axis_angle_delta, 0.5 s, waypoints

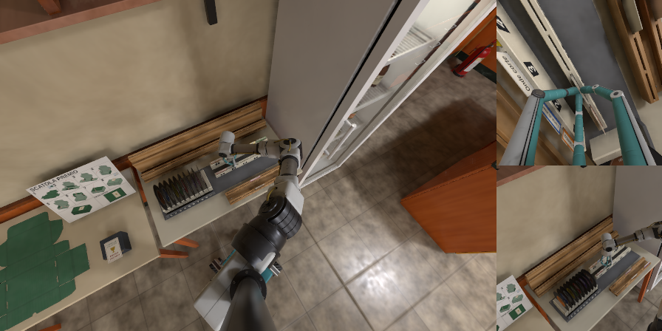R 483 -426 59, -5 0 -100, -20 98 1, 2, tips 0 -7 199, 7 4 200, -6 2 200. Base. Head -49 64. Camera 15 -57 1269, 29 -32 -90, -75 -66 0

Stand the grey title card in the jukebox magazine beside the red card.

position: -1.6 -1.0 3.5; gripper: 2.3; thumb: 0.0 -1.3 0.0; index: 1.0 0.6 -0.1; middle: -1.1 0.7 -0.1
base: 0.0 0.0 0.0
head: 0.1 0.0
